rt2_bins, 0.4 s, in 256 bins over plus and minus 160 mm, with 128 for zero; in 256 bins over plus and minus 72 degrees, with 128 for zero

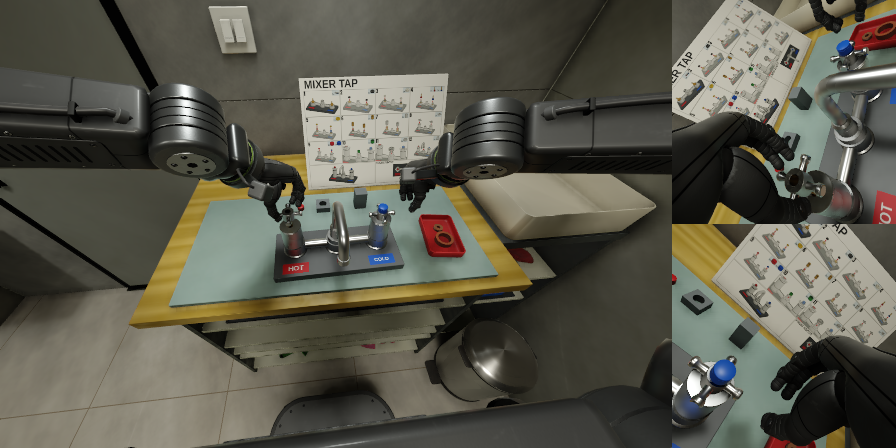R 447 -188 143, 0 0 -100, 100 -1 0, 20, tips 13 23 105, 20 56 105, 5 56 105, -8 34 55, -18 33 50. L 436 52 158, 0 2 -100, -80 60 1, 36, tips 13 -15 104, 20 -63 105, 5 -63 105, -9 -34 55, -18 -33 50. Base. Head -6 48. Camera 132 -8 444, 67 -7 -74, -10 -99 0

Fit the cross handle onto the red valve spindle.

0 128 128 128 128 128 128 191 128 128 128 128 128 128 128 128 128 128 128 128 128 128 128 127 128 129 127 128 128 142 128 128 128 128 128 128 128 128 128 128 128 128 128 128 128 128 128 128 128 128
